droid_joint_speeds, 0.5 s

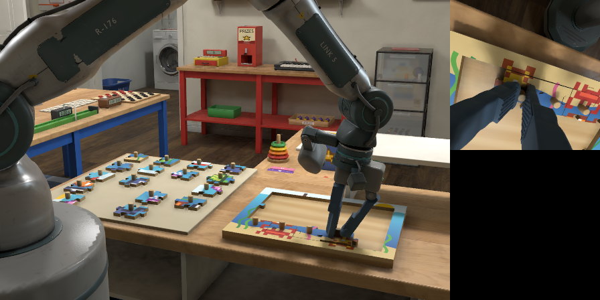R joints 41 49 89 7 49 -56, 486 -368 35, -3 15 -99, -17 97 16, 9. Torso joints 175. Base. Camera -434 -660 461, 83 49 -27, 50 -86 0

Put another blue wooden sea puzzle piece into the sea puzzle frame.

[0.00, 0.01, 0.00, 0.00, 0.00, -0.02, 0.74, 0.000, 0.000, 0.000, 0.000]
